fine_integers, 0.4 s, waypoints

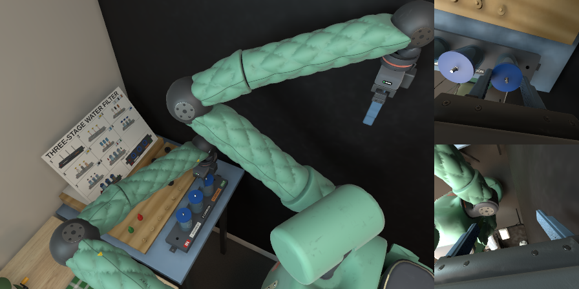R 103 -365 1523, 0 0 -100, 0 -100 0, 110. L 549 -255 1001, 0 0 -100, 6 -100 0, 54. Base. Camera 133 316 2059, 34 -54 -77, -86 -51 -2
10264,-36530,152264,-31397,-8,34,11000,54928,-25487,100092,31356,1006,28,5423,0,0,0

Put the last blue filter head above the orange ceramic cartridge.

10237,-36526,152263,-31408,-7,17,11000,54938,-25488,99998,31353,1014,31,7123,3,-5,-3
